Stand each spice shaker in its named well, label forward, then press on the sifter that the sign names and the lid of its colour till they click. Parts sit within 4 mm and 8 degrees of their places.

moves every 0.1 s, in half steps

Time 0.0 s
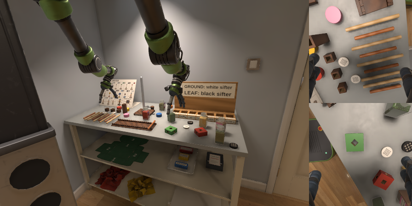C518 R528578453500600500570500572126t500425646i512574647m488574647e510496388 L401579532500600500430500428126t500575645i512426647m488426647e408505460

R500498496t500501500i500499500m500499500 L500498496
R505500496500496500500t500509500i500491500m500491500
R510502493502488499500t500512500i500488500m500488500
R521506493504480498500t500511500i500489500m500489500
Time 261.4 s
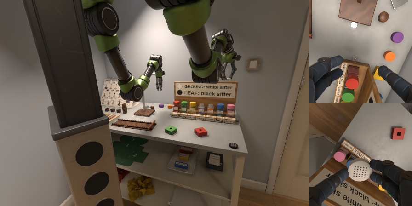C518 R611538468500600500405500468033t500472645i512523646m488522646e551519395 L510562535503600505525494597057t500538645i512464647m488463647e464550451

R499562498e500554500 L499562498e499554498
R498560496e500554500 L499558498e500554500
R498552496e503552501 L498552496e501552502
R500552496e503552501 L498550496e503552501
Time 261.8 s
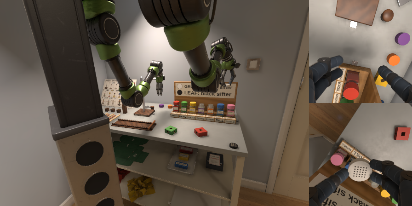C518 R611548468500600500405500468033t500472645i512523646m488522646e551529395 L510572536503600505525494597057t500538645i512464647m488463647e464559450

R500550496e503550501 L500550496e503552501
R500550496e503550501 L501550497e503552503
R498552496e503550501 L501552497e503552503
R499552498e503550501 L499552498e501552502
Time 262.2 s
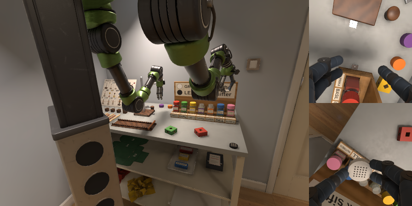C518 R611558468500600500405500468033t500472645i512523646m488522646e551537395 L510582535503600505525494597057t500538645i512464647m488463647e464568450

R499550498e503550501 L498550496e501552502
R498550496e503550501 L498550496e501552502
R498546496e503548503 L498544496e504552505
R500536496e504544505 L499536498e506548508
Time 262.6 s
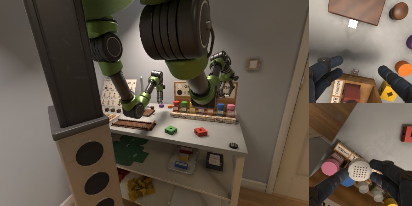C518 R611567468500600500405500468033t500472645i512523646m488522646e551546395 L510591535503600505525494597057t500538645i512464647m488463647e464576450

R501520497
hold
hold
hold
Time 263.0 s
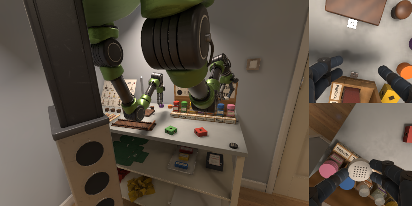C518 R611570468500600500405500468033t500472645i512523646m488522646e552550395 L510593536503600505525494597057t500538645i512464647m488463647e464580451

hold
R498500496
hold
R493498505 L499504507
R485496520501498502500 L496512526
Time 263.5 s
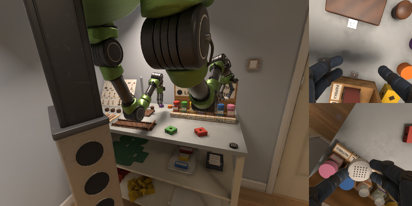C518 R611570468500600500405500468033t500472645i512523646m488522646e551550395 L510594536503600505525494597057t500538645i512464647m488463647e464580451

R472498541502494504500 L497522552499498498500
R458508563504490505500 L502530578497498499500
R448518580505488507500 L515536598496498500500
R442526591508486508500 L531538609495498502500
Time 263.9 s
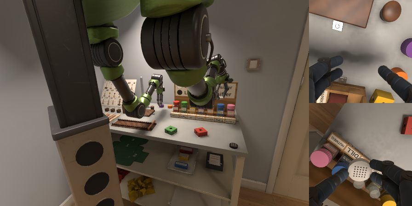C518 R605571477498600501407499464033t500472645i512523646m488522646e550546400 L510598547503600503524496597057t500538645i512464647m488463647e466577458

R439532595506484508500 L544536605495500502500
R440536592508484508500 L550532589497500503500
R445538579507486506500 L546524569499500503500
R461536555506490504500 L539518548499498503500
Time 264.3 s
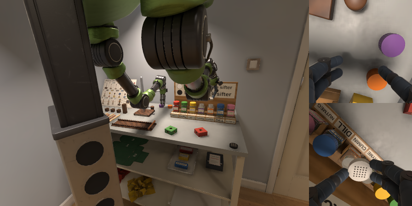C518 R595577493493600504411496455033t500472645i512523646m488522646e547539406 L518605563501600500524500597057t500538645i512464647m488463647e473567471

R476532530503494503500 L526510530
R487526515 L515504513
R493518505503498501500
R496510500
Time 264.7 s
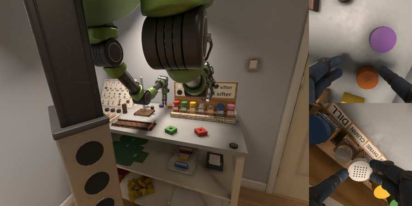C518 R592582498492600505412495453033t500472645i512523646m488522646e545536408 L521606567500600499523501597057t500538645i512464647m488463647e475563475

hold
hold
hold
L506488499500502500500
L516480502
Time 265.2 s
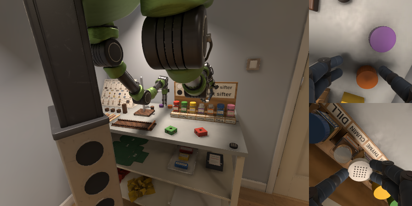C518 R592582498492599506412495453033t500472645i512523646m488522646e545537408 L521606567500600500523500597057t500538645i512464647m488463647e475563475

L530474504501504502500
L539478505
L546484506501504502500
L547490508502504499500
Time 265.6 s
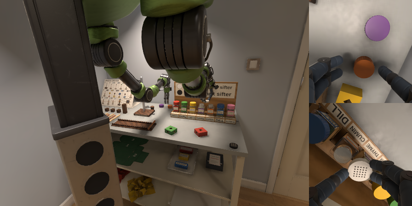C518 R592582498492599506412495453033t500472645i512523646m488522646e545537408 L527603569499600500525500597057t500538645i512464647m488463647e479559478

L539500505
L527508501
L513514499500502500500
L504514498
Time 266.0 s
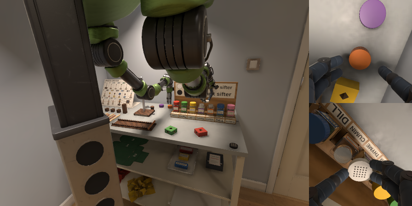C518 R592582498492599506412495453033t500472645i512523646m488522646e545537408 L533604570500600500527500596057t500538645i512464647m488463647e482556479

L501512497
L499510498
hold
hold
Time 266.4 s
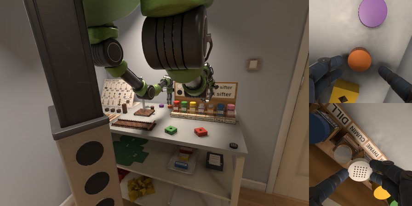C518 R592582498492599506412495453033t500472645i512523646m488522646e545537408 L533606570500600500528500596057t500538645i512464647m488463647e482556479

hold
R533500496 L498516496502506499500
R563502494 L498536495502512499500
R563510494 L498548495500512500500
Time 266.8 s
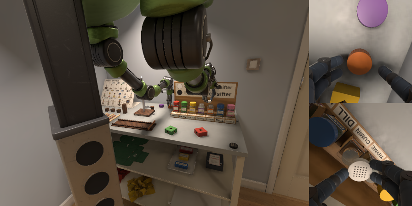C518 R598583498492599506412495453033t500472645i512523646m488522646e548534408 L533610570500600500531500595057t500538645i512464647m488463647e482557479

R539520494 L500544496500508500500t500496500i500504500m500504500
R511526495 L499528498t500495500i500505500m500505500
R500526496 L498514496i500505500m500505500
R498522496 Lt500495500i500505500m500505500
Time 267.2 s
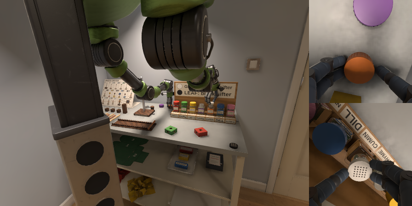C518 R601587498492599506412495453033t500472645i512523646m488522646e550530409 L533615570500600500533500594049t500534645i512467647m488467647e481557479

R498522495 L498500496t500495500i500505500m500505500
Lt500495500i500505500m500506500
R499508494 Lt500495500i500505500m500506500
Lt500499500i500501500m500501500
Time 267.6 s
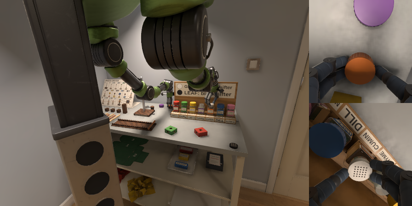C518 R601590498492599506412495453033t500473645i512523646m488522646e550530409 L533615570500600500533500594041t500530646i512472647m488472647e481557479

Lt500496499i500503499m500503499
Lt500494499i500504499m500504499
L498496496
L500488496t500494499i500505499m500505499
L500476496
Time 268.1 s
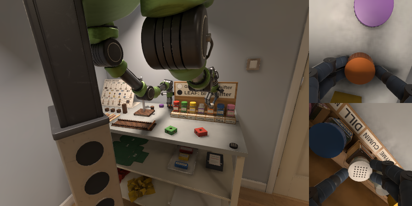C518 R601590498492599506412495453033t500473645i512523646m488522646e550530409 L532615570500600500533500594040t500529645i512472647m488472647e481557479

L501456497
L499442498
L499450498
hold
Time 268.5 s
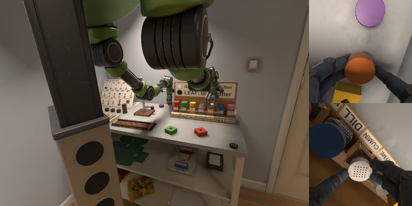C518 R601590498492599506412495453033t500473645i512523646m488522646e550530409 L533607570500600500533500594040t500529645i512472647m488472647e481557479

hold
hold
hold
R498502496t500504499i500497500m500498500
R498504496t500501500i500499500m500499500
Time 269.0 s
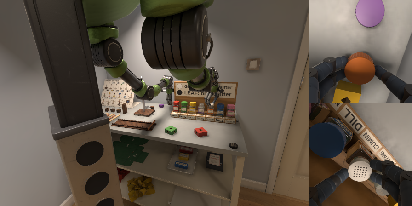C518 R601590498492599506412495453033t500473645i512523647m488522646e550530409 L533606570500600500533500594040t500529645i512472647m488472647e481557479

Rt500499500i500501500m500501500
R498500495t500497500i500502500m500502500
R498484495t500496500i500503500m500503500
R495468493t500496500i500504500m500504500
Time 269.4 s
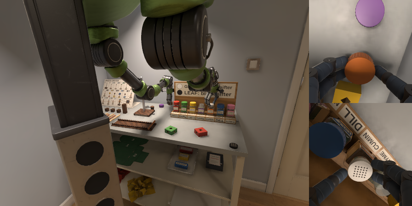C518 R601589498492599506412495453039t500469645i512526647m488525647e550530409 L533607570500600500533500594040t500529645i512472647m488472647e481557479

R472468482494500492500i500506500m500507500
R447482469488500483500
R447500469488500483500
R467510480
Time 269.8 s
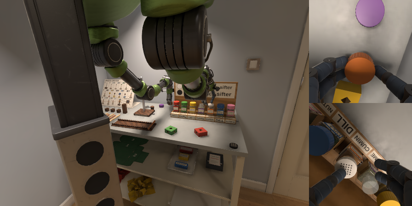C518 R594587495499600501412500453046t500468645i512531647m488531647e545539407 L532606570500600500533500594040t500529645i512472647m488472647e481557479

R489524490
R499536494
R500546496
R498556495
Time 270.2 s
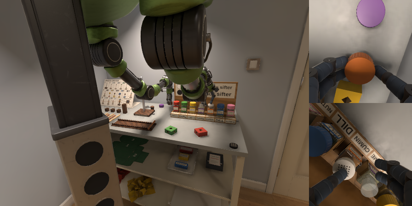C518 R594588495502600502412503453044t500470644i512531647m488531647e543541406 L532606569500600500533500594040t500529645i512472647m488472647e481557479

R497554493t500497502
R494550492t500495503
R494532492
R494512492t500493504
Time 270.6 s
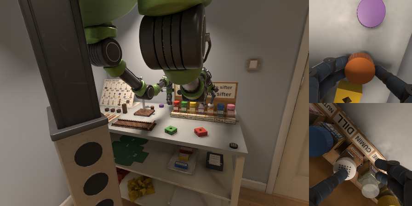C518 R594588495504600503412505453043t500471643i512531647m488531647e543541406 L532606569500600500533500594040t500529645i512472647m488472647e482556479

R494494492t500493504
R500484496t500493504
R523484507t500493503
R548488520
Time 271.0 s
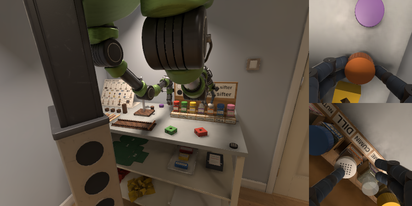C518 R595587495501600500412501453049t500465647i512531647m488531647e544540407 L533607570500600500533500594040t500529645i512472647m488472647e481557479

R548496520t500498500
R531506510t500503498
R509516500t500504498
R500524496t500504498i500498500m500498500
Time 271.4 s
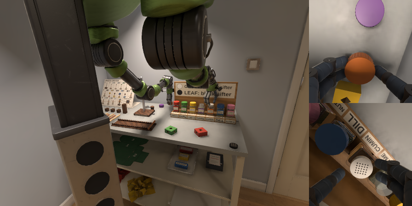C518 R601588498500600500412499453048t500466646i512531647m488531647e548527411 L533606570500600500533500594040t500529645i512472647m488472647e481557479

R498522495t500506499i500495500m500495500
R499514494t500506500i500495500
R499506494t500505500i500494500m500495500
Rt500505500i500494500m500495500
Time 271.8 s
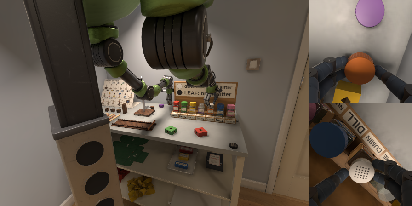C518 R601591498500600500412500453037t500472646i512526647m488526647e549525412 L533606570500600500533500594040t500529645i512472647m488472647e481557479

Rt500505500i500499500m500495500
Rt500505500m500495500
Rt500502499i500497499m500499499
Rt500504498i500492498m500496498
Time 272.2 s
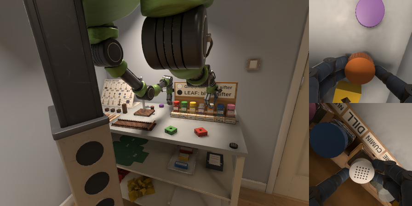C518 R601591498500600500412500453034t500474646i512526647m488525647e549525412 L533606570500600500533500594040t500529645i512472647m488472647e481557479

Rt500503499i500493499m500496499
Ri500495499m500497499
R498488495
R498476495t500504499
R498472495
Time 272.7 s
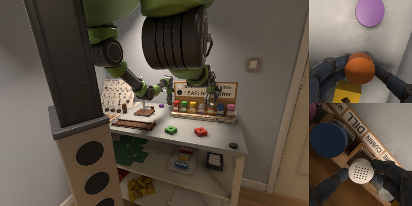C518 R601591498500600500412500453034t500474646i512525647m488524646e549525412 L533606570500600500533500594040t500529645i512472647m488472647e481557479

hold
Rt500505499
Ri500495499m500497500
R499494494
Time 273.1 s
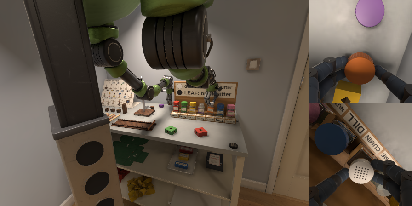C518 R601588498500600500412500453033t500474645i512525647m488524646e549527411 L533606570500600500533500594040t500529645i512472647m488472647e481557479

hold
R499498494m500496499 L497494493
R497510493 L491484480501498497500
R496518491t500503499i500496499m500498499 L483472462500496496500
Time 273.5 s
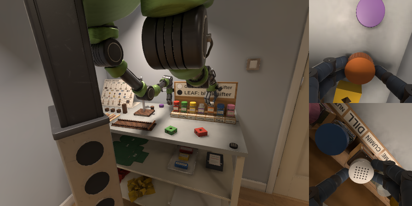C518 R601588498500600500412500453033t500474645i512525647m488524647e549526411 L532606570500600500533500594040t500529645i512472647m488472647e481558478

R496518491t500501500i500499500m500499500 L472456438500492496500
Rt500499500i500501500m500501500 L464442418499488494500
Rt500498500i500503500m500503500 L462430399501486493500
R499490492500500500500t500496500i500504500m500504500 L465424386501484493500
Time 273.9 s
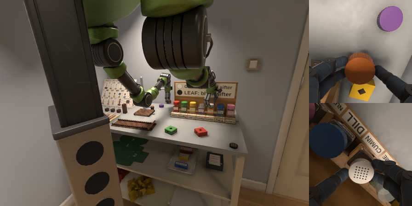C518 R601591498500600500412500453035t500473646i512526647m488525647e549527411 L528599560503600501529498596040t500529645i512472647m488472647e476567470

R499470492t500494500i500505500m500506500 L479422378499482494500
R498450490t500496500 L495422375498482496500
R497448484 L519426376497480499500
R497458473t500497500i500503500m500503500 L544434378498480501500
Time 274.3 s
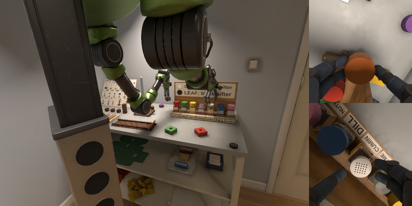C518 R601586498500600500412500453045t500468646i512531647m488531647e548529410 L525587541507600502519497598040t500529645i512472647m488472647e474574459

R497476453500502500500 L571446383498480501500
R497490434m500502500 L592460391498482501500
R496506408500504500500 L608474404497484503500
R494518389498506501500 L620484416497484503500
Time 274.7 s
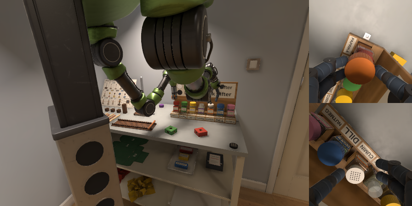C518 R601582490500600500411500454050t500466646i512533647m488533647e547543403 L536578522507600502508497600040t500529645i512472647m488472647e482573454

R493528372498508501500 L628492428497484503500
R494532363498508501500 L633496435499486503500
R495536356500508500500 L636500442499486503500
R494536354500508500500 L636502446499488503500
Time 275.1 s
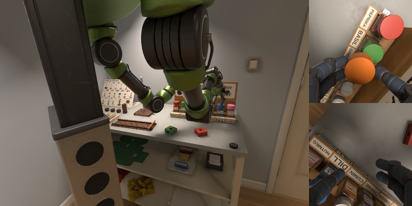C518 R600587470500600500410500457050t500466646i512533647m488533647e543561388 L558577510504600502499498600040t500529645i512472647m488472647e496566451

R494536354500508500500 L638504452499488503500
R492536355498508501500 L636506457499488503500
R493536356498508501500 L633506461499488503500
R492536355498508501500 L621506466501490502500
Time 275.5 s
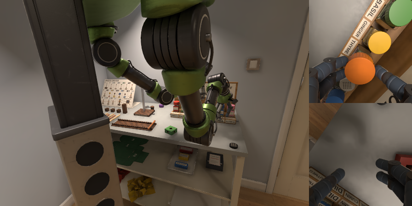C518 R599593446500600501408500461050t500466646i512533647m488533647e538575371 L581578503501600501492499600040t500529645i512472647m488472647e511554450

R493534356498508501500 L601504471500492500500
R493536356498508501500 L578504479500494500500
R493538365498508501500 L554502485
R493538381500508500500 L535500491499496498500
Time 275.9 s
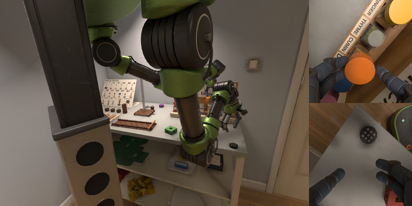C518 R598599422500600500406500466050t500466646i512533647m488533647e531583355 L598580498500600501487499599040t500529645i512472647m488472647e521540449

R494538413
R496534447 L505498498
R498530475
R498522490
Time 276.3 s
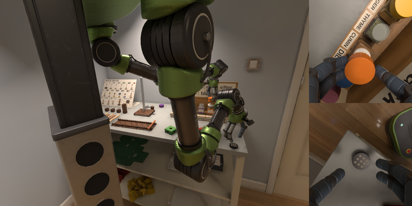C518 R598606408500600501405500469050t500466646i512533647m488533647e525586346 L601580497501600500486500599040t500529645i512472647m488472647e523537449

hold
hold
hold
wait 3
R499498503 L496498500
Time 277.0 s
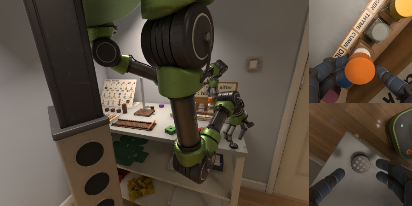C518 R598608407500600500405500469050t500466646i512533647m488533647e525586345 L601580497501600500486500599040t500529645i512472647m488472647e523537449

hold
hold
hold
R496518502 L496514502501500502500
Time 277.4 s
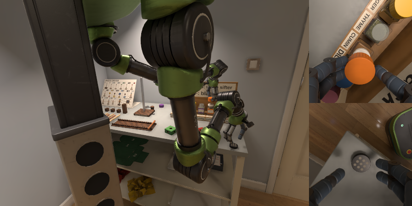C518 R598608408500600500405500469050t500466646i512533647m488533647e525586345 L601580497501600500486500599040t500529645i512472647m488472647e523537449

R496536502499500498500 L495526502
R496550502 L495534502
R496548500t500504500i500495500m500496500 L496530500
R496532500t500505500i500494500m500495500 L497530499
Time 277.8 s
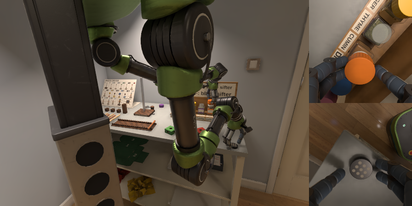C518 R597615408500600500405500469047t500467646i512531647m488532647e523586344 L601585498500600501486499599040t500529645i512472647m488472647e523537449

R497518499500500500500t500505500m500495500 L497528497
Rt500505500i500494500m500495500 L497520497
Rt500505500m500495500
Rt500505500i500494500m500495500
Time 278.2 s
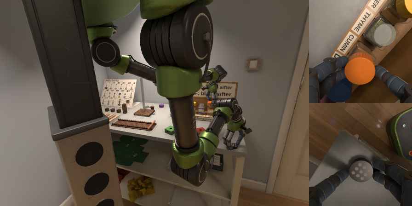C518 R597616408500600500405500469037t500473646i512528647m488526647e523586343 L600588498500600501486499599040t500529645i512472647m488472647e522538449

Rt500505500i500494500m500495500
Rt500503500i500494500m500495500
Rt500502499i500498499m500499499
Rt500505499i500496499m500497499
R497502499t500507498i500495499m500496499
R497492499i500495499
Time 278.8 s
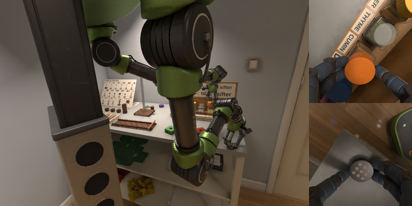C518 R597616408500600500405500469033t500475645i512526647m488525647e523587343 L601589498500600501486499599040t500529645i512472647m488472647e522538449

R497480499
R497458499 L497498499
R497442499
R497450499
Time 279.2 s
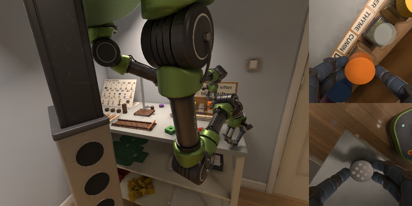C518 R597610408500600500405500469033t500475645i512526647m488525647e524586344 L601589498500600501486499599040t500529645i512472647m488472647e522538449

hold
hold
hold
hold
L497508499
